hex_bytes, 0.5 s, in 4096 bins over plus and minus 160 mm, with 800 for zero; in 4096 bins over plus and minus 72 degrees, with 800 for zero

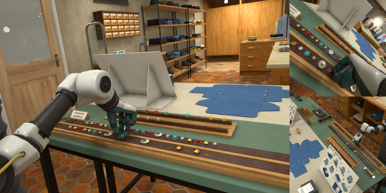R -107 307 670, 0 100 0, 47 0 88, 7, tips 15 33 124, 24 54 125, 6 56 126, -10 42 58, -22 41 52. Base. Camera 343, -3 27 96, 100 10 0

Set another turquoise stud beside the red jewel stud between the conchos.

7FF7FE7DC800800800E0480477D81A81484F81780286881C800800800800800800800800800
